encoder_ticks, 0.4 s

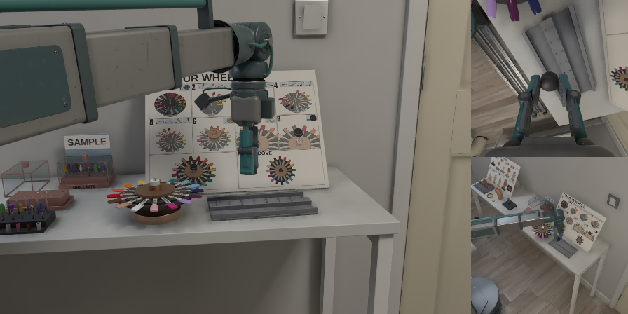R joints 36 95 132 131 0 -94 -105, 633 -423 104, 0 0 -100, 94 -35 0, 29. Torso joints 585. Base. Camera -156 -327 323, 96 -9 -25, -9 -100 -1
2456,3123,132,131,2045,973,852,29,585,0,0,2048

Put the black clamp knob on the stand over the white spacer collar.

2372,3141,108,107,2049,957,346,18,585,0,0,2048
